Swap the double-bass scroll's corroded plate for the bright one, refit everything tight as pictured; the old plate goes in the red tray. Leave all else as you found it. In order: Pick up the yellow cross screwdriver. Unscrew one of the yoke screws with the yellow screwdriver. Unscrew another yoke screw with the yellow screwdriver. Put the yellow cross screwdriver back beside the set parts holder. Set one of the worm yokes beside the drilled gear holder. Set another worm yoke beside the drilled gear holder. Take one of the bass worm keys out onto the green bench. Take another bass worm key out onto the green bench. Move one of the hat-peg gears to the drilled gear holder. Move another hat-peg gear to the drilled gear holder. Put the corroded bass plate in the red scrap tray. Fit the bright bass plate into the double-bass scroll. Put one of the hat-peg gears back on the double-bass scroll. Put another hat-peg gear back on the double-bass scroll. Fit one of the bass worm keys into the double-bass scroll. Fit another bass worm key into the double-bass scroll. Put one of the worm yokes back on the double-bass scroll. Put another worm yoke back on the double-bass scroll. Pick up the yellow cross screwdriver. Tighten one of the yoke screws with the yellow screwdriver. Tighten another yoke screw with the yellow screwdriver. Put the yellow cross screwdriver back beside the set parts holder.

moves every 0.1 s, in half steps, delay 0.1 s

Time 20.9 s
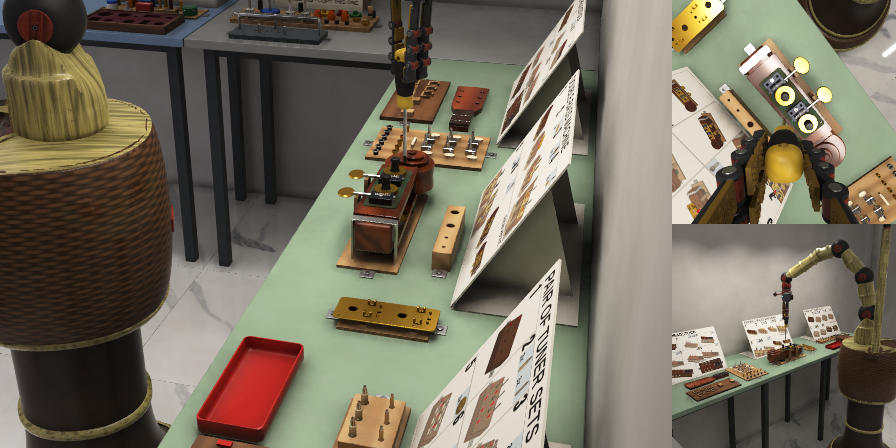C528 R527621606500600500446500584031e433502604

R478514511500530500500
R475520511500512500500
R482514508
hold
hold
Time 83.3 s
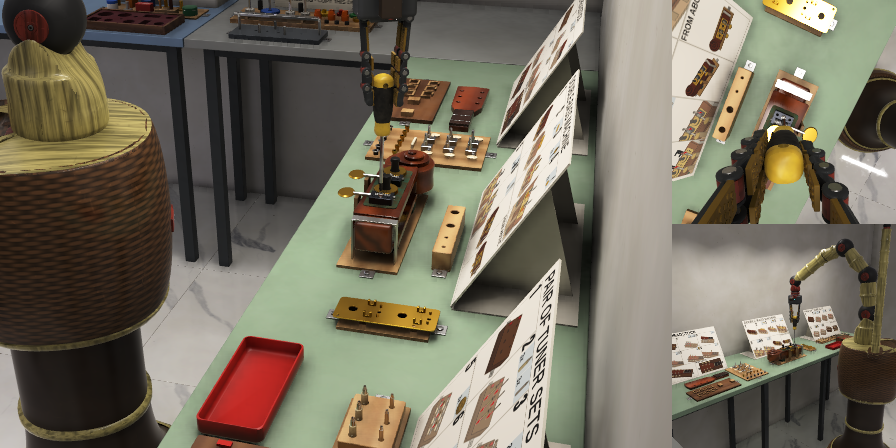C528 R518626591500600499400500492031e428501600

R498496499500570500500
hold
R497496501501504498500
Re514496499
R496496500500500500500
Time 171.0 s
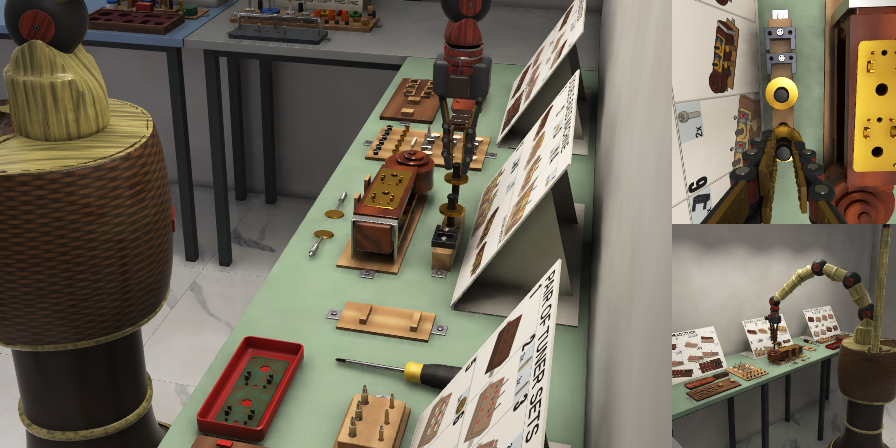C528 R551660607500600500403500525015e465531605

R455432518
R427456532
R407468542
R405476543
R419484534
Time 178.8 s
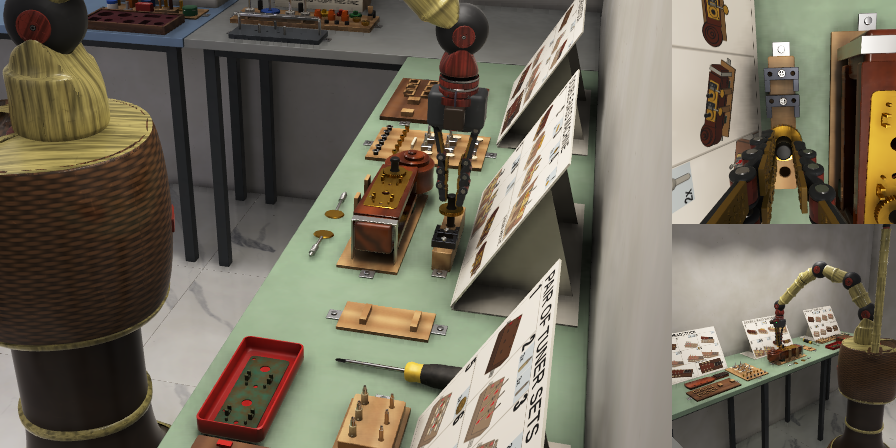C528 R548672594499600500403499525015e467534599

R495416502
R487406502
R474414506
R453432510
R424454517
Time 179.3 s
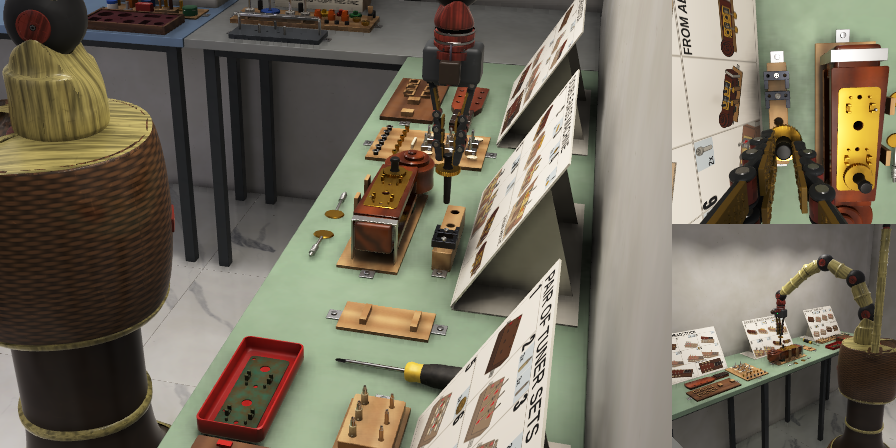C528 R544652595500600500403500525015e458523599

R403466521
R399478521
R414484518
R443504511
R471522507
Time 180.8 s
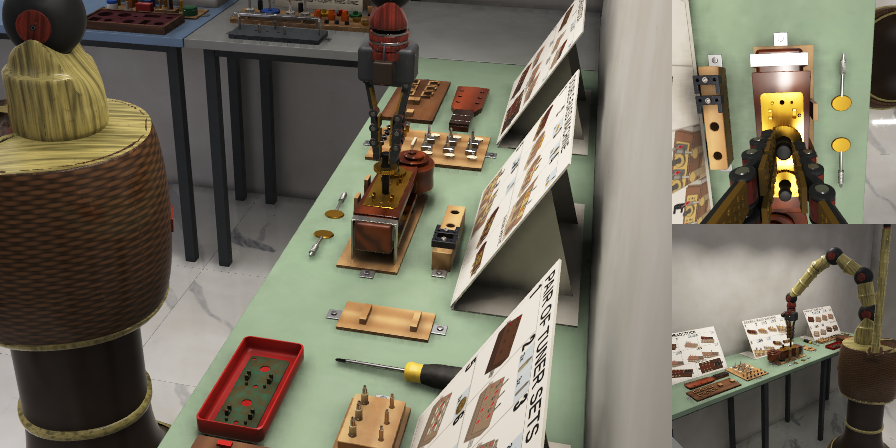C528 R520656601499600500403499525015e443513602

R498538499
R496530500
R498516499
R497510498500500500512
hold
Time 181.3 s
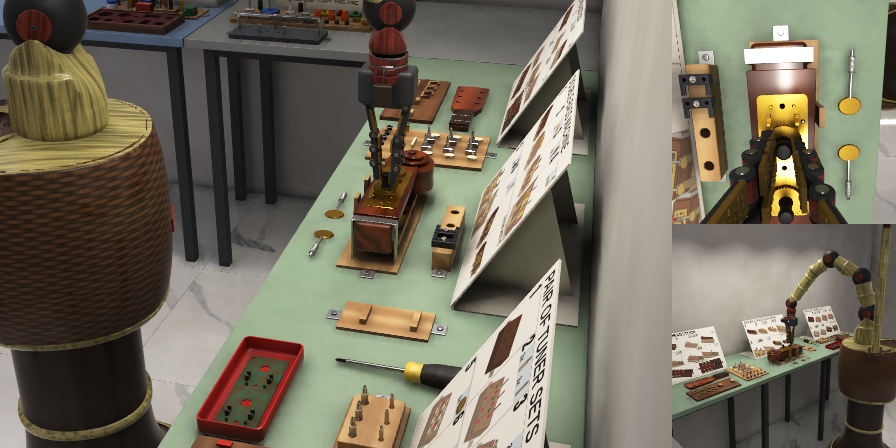C528 R520665601500600500403499525015e448518602

hold
hold
hold
hold
hold
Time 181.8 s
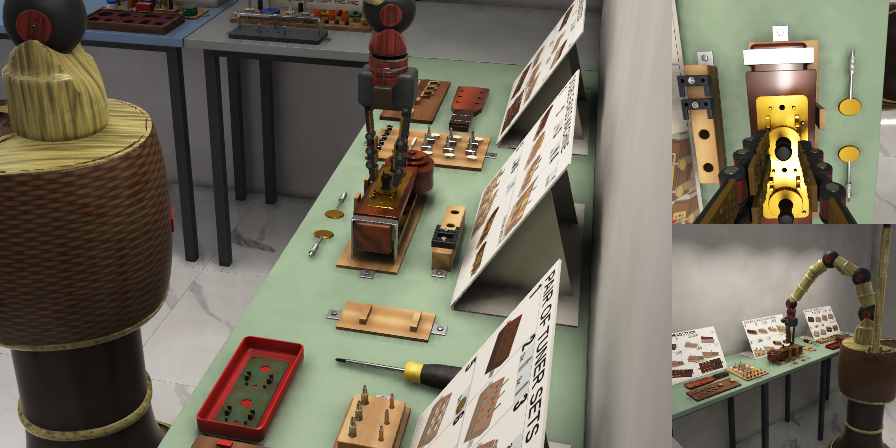C528 R520665601499600500403499525028e449518602

hold
R495482502
R488466500500500500518
R475464500
R456476500
R430492502500500500500
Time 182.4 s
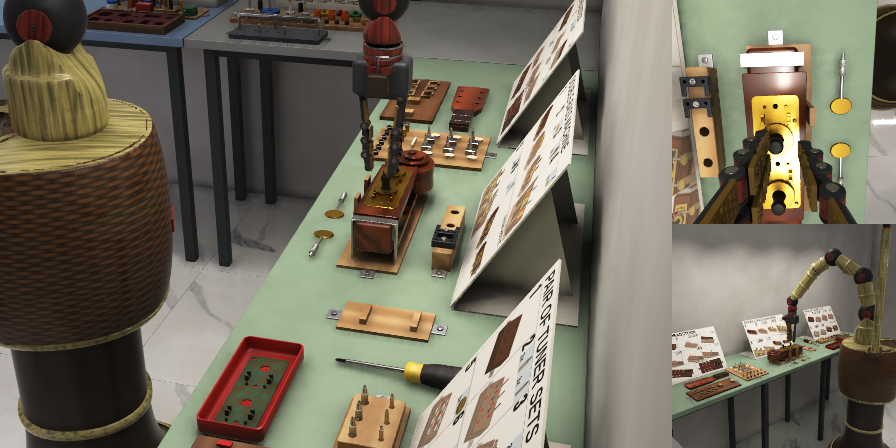C528 R516660601500600500403499525028e445515602

R412504501
R409514502
R421522501
R442540501
R463556500
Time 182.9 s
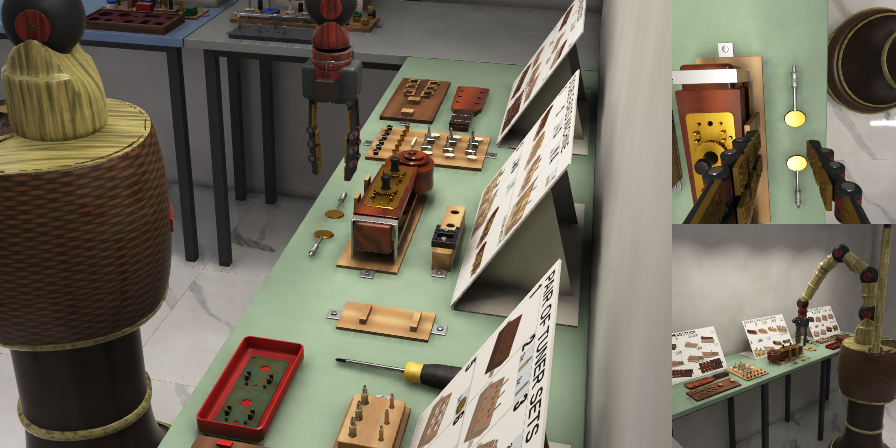C528 R496663602500600500403500525046e434510603

R480572498
R492580498
R497566498
R498544499
R498518499
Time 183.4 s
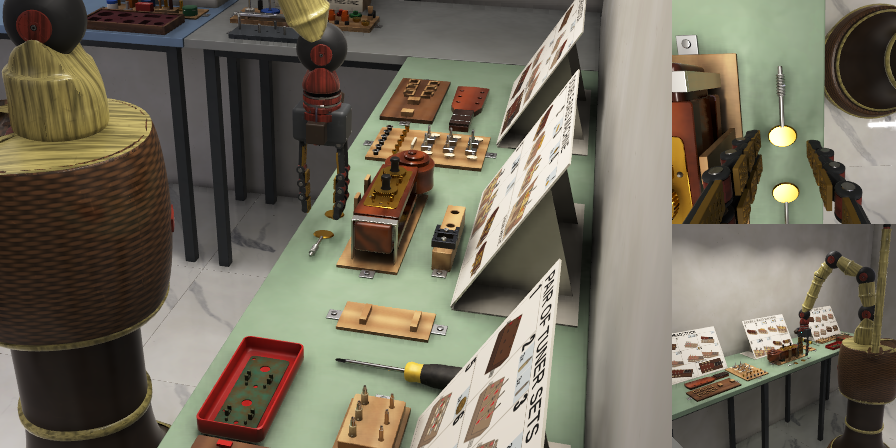C528 R493682602499600500403499525046e444519603

hold
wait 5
R498498499
hold
hold
hold
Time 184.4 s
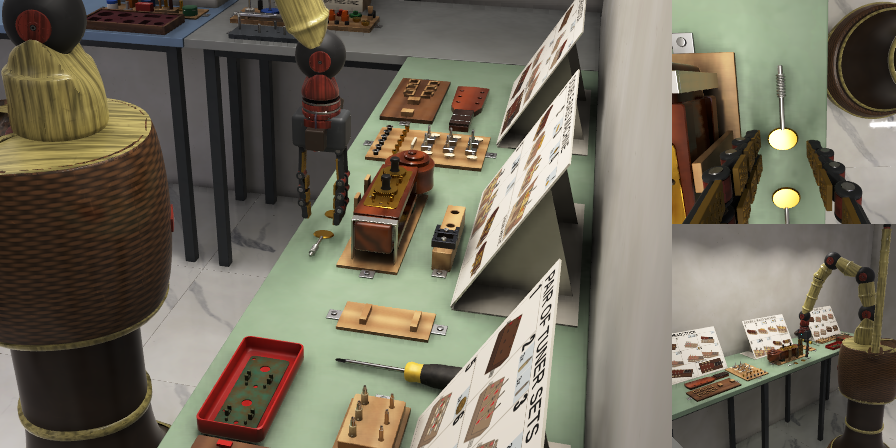C528 R492684602499600500403499525046e445521602

R500514500
R501530498
R499538497
R499532497
R497522498
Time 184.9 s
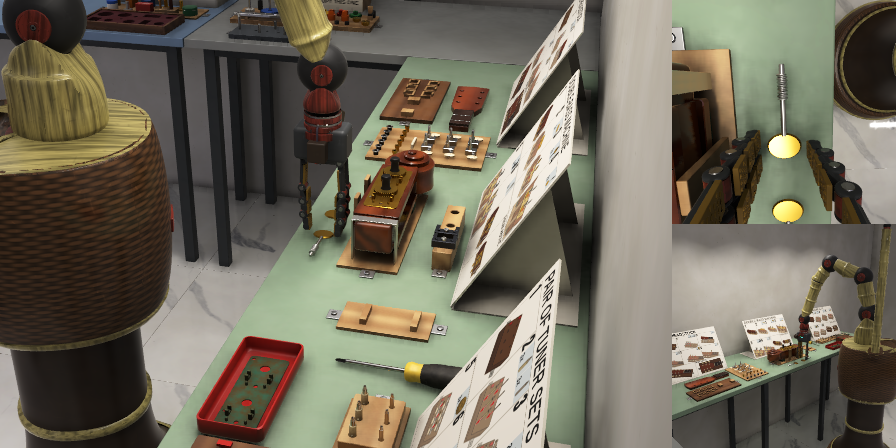C528 R493690602499600500403499525046e449524602

R498512499
hold
hold
R498502499500500500490
R498502499501500498490
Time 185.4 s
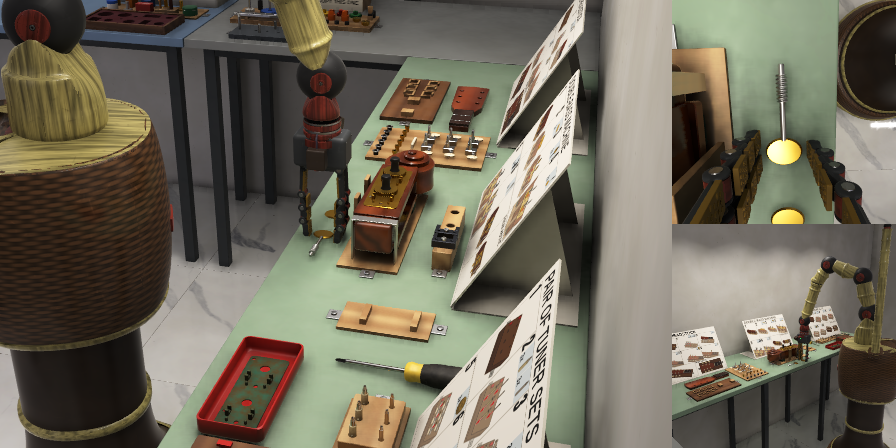C528 R493692602499600500403499525046e451527602

R498502499501500498490
hold
hold
hold
R500502500500500500490
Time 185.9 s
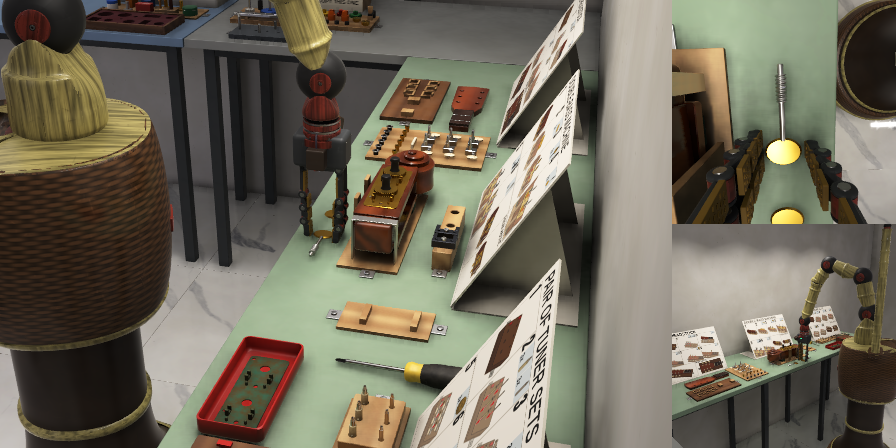C528 R493692602499600500403499525037e451527602

hold
hold
R498502499501500498494
hold
hold
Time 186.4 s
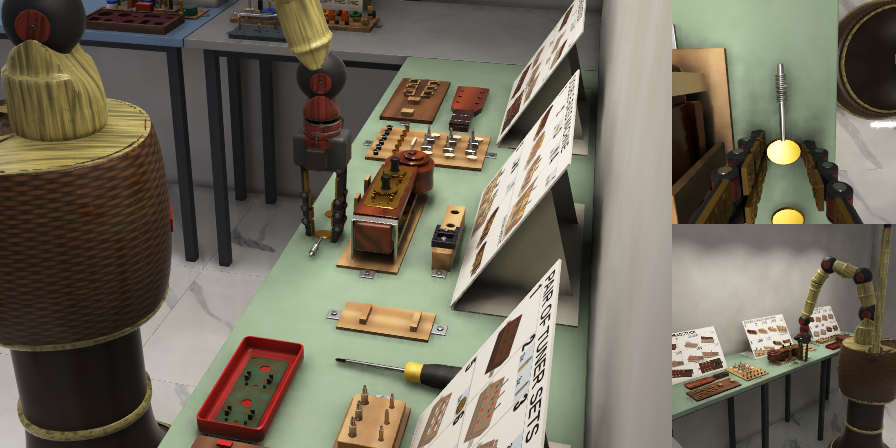C528 R493692602500600500403499526036e451527602

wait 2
R498486499
R498466499
R498432499
R496406500
R498392499500494500500
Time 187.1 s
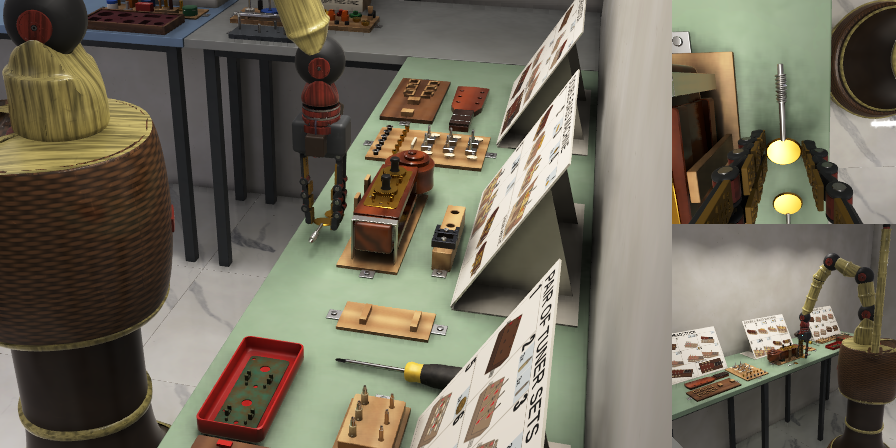C528 R493683602500600500403500526035e446522602

R498396499499482502500
R501418498499462502500
R505444498499444502500
R504468498499434502500
R505480498499432502500
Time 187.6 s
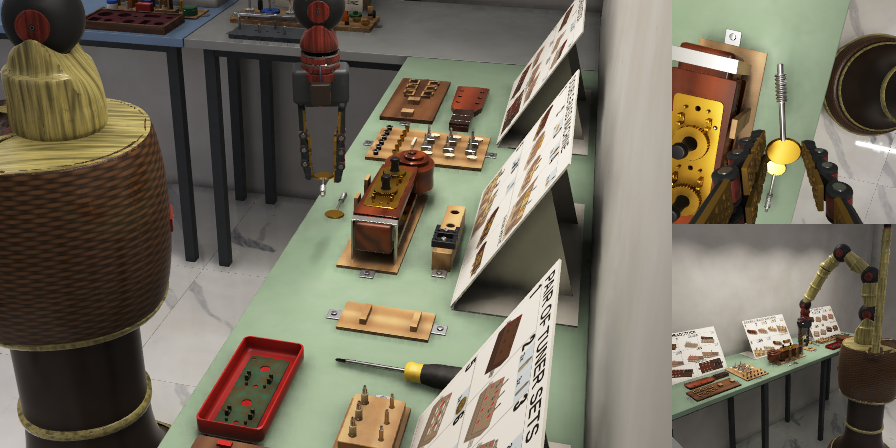C528 R493663602500600500400500494035e432509602

R504488498502434501500
R506490497503434502500
R510490494503434502500
R515492494504436505500
R517494494507436508500
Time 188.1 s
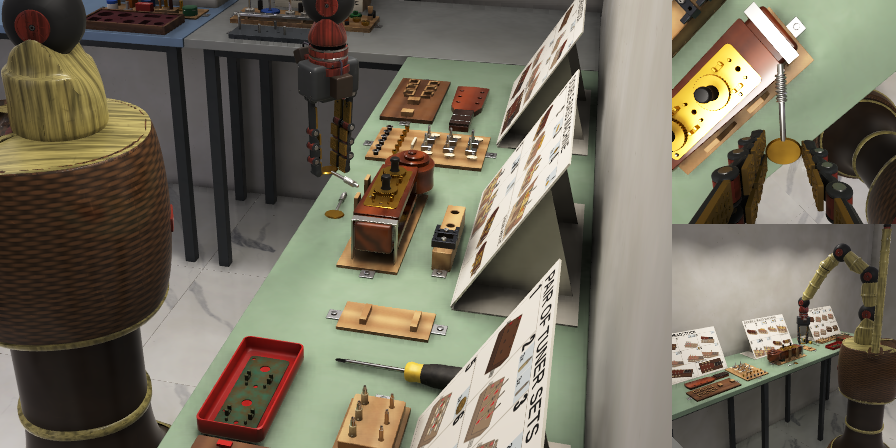C528 R496661601498600502422500438035e432508602

R523494492508436509500
R527496490509436512500
R527502490507440516500
R521512491505456512500
R512520495503474506500
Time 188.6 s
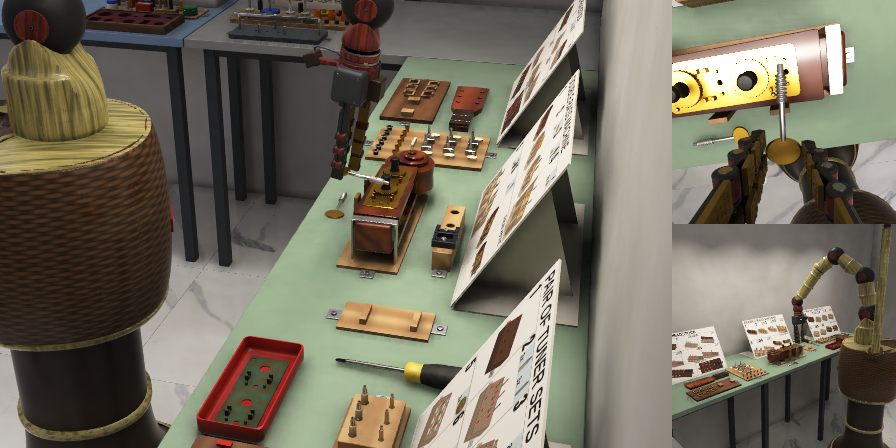C528 R502661599484599506467500406035e442513600

R501514498501488503500
hold
R497496501499500497500
hold
hold
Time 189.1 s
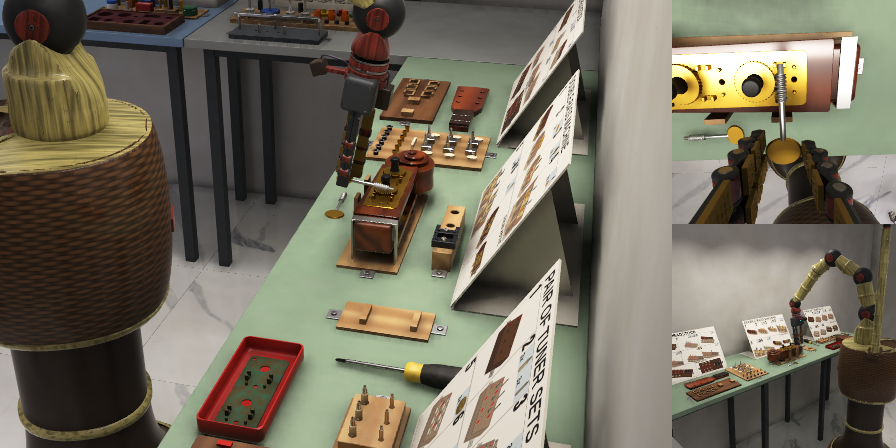C528 R503664598482598505474500403035e446516599

R503504499503498511500
R503510499505496519500
R504516498505498516500
R501514498
hold
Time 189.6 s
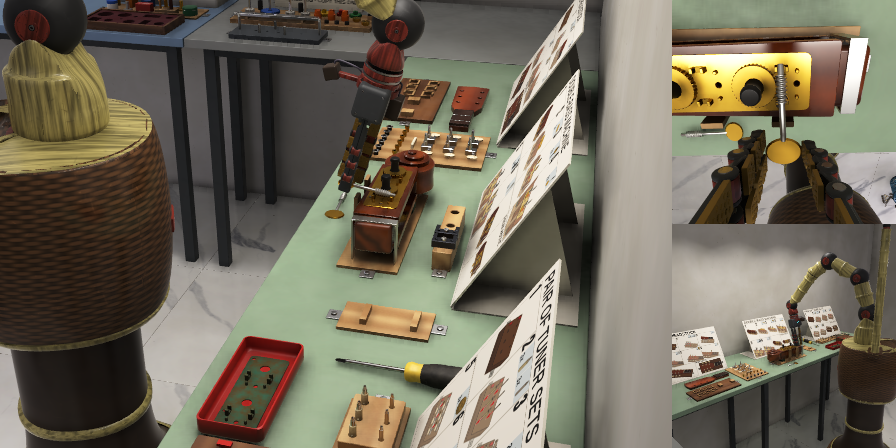C528 R505667598472596507476500403035e453521598

R496498500
R500498500500500496500
R502504501498500492500
R500506500497500489500
R497506501496500486500
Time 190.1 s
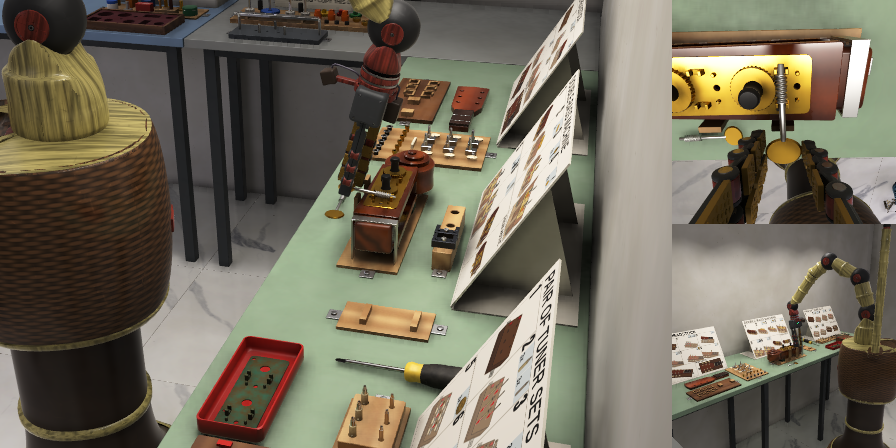C528 R504668598476597506476501403035e452521598

R497504501498500487500
R497504501499500490510
R497502501498500495500
hold
hold
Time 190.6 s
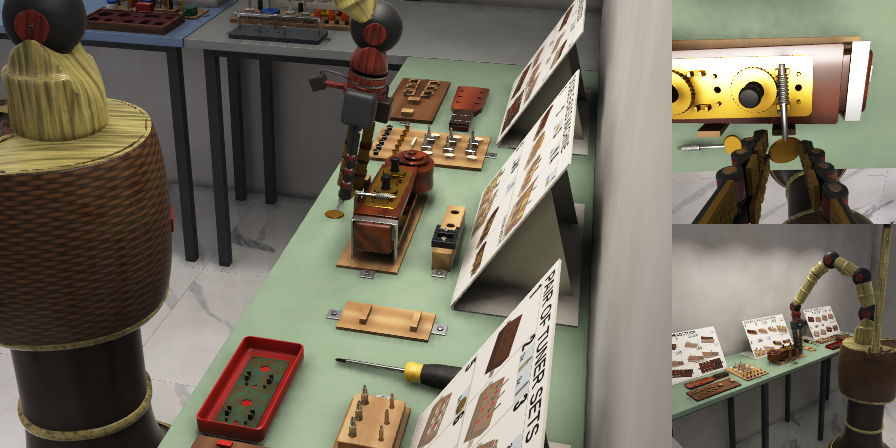C528 R504670599485599504476500403030e449519599

hold
hold
hold
hold
hold
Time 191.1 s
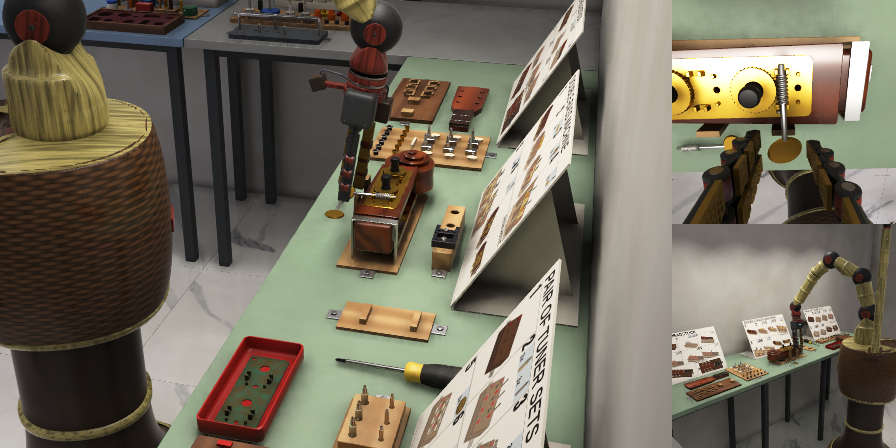C528 R504670599484599504476500403045e449519599

hold
R498476499
R497456501500496500500
R496448507499484497500
R491454516499466497500
R489470528500446496500
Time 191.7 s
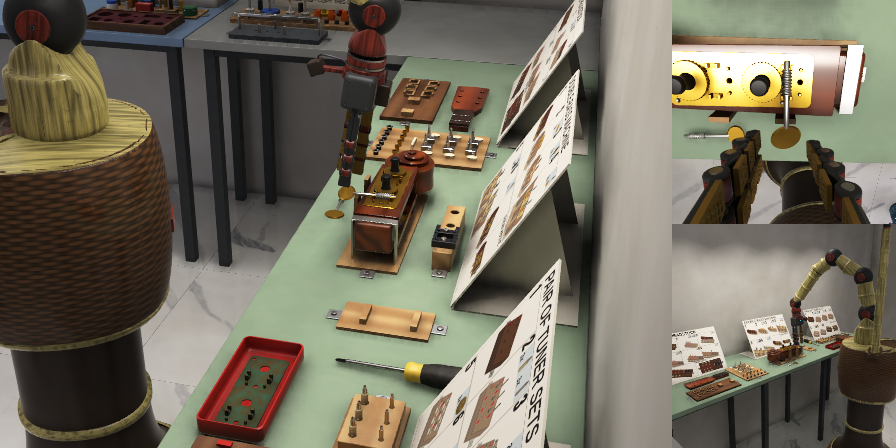C528 R504662599485599503484500401045e445515600

R488486537499430493500
R486498540499422493500
R486500540502420492500
R486502540504420493500
R487504539507420492500
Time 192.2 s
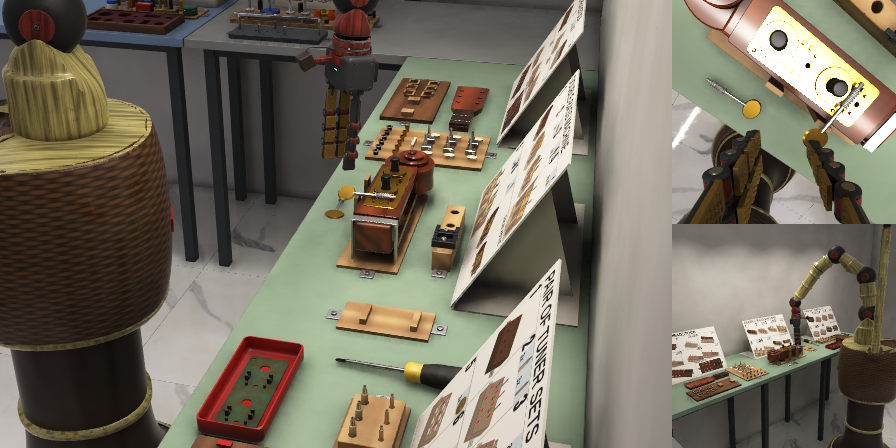C528 R501660609492600496548500412045e438511607

R486510540507420495500
R487516539507420495500
R487532534506428497500
R490548529506440497500
R493570517505462498500
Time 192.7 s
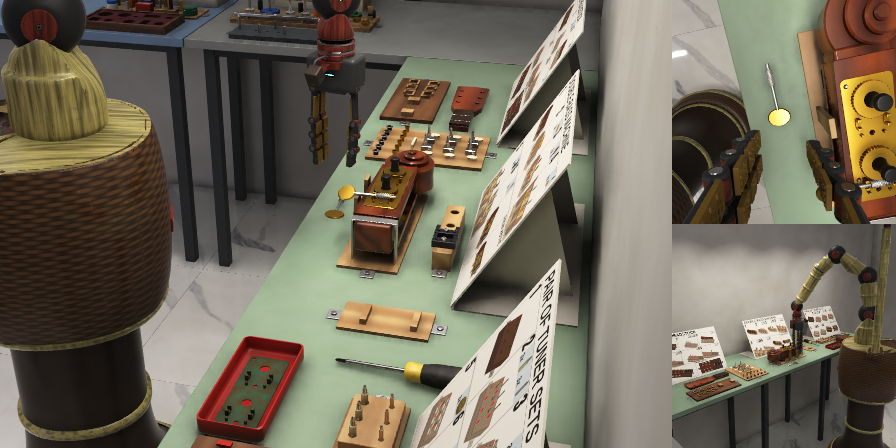C528 R498666620499600498593501463045e437511611

R497580505503484499500
R498572499
R497550498
R497522498
hold
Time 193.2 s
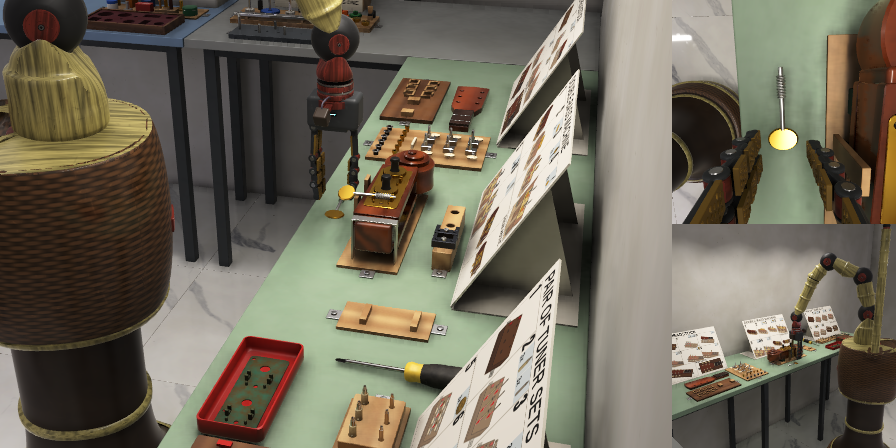C528 R498684622499600500597501475045e447522613

R497496498501500498500
hold
hold
R501514498
R499530497
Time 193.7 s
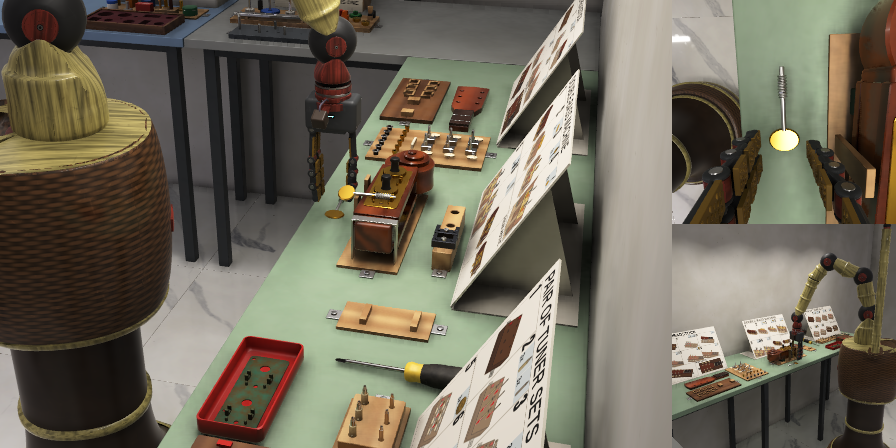C528 R498684622500600500597500475045e448522613

R497538498500498500500
R499532497
R498522499
R498512499
hold
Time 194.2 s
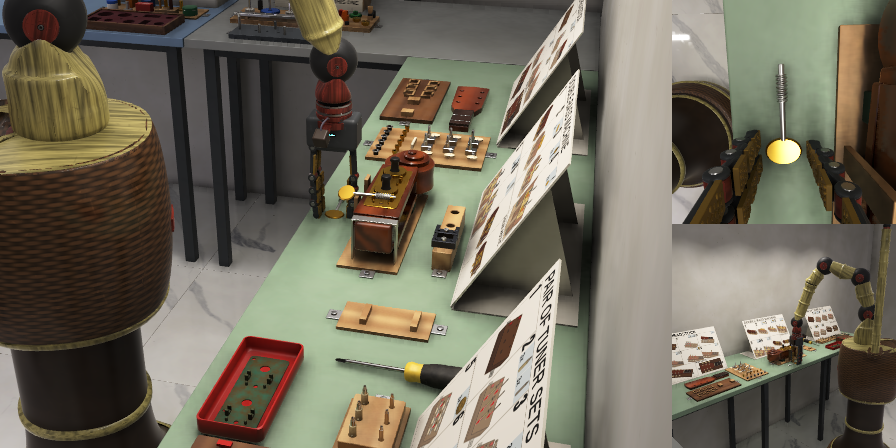C528 R498692622500600500597500476045e453528614

R497502498500500500485
hold
hold
hold
hold
